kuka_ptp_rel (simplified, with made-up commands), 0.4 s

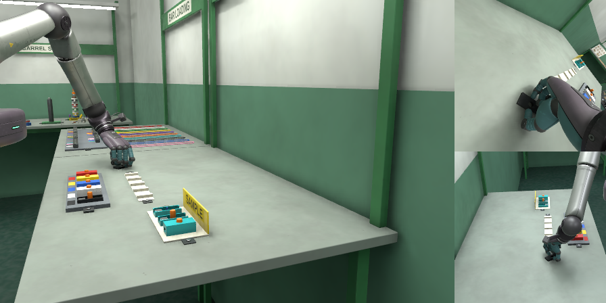R joints -73 68 10 72 130 -66 -39, 271 496 -2, 0 0 -100, 86 -52 0, 13, tips 17 26 107, 17 66 108, 6 43 74, -10 40 66, -21 39 60. Torso joints 745. Base. Camera 707 -776 302, -5 98 -19, 100 5 -1

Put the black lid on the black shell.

PTP_REL {A1 -0.04, A2 0.13, A3 0.03, A4 -0.04, A5 -0.05, A6 0.03, A7 0.11}
GRIP(0.0)
SET_thumb({thumb_x 0.3, thumb_y 2.5, thumb_z -1.8})
SET_index({index_x 1.8, index_y -9.4, index_z -3.0})
SET_middle({middle_x 0.0, middle_y -0.4, middle_z -2.5})
SET_ring({ring_x 0.0, ring_y 0.0, ring_z -2.6})
SET_little({little_x -0.4, little_y 0.0, little_z -2.8})
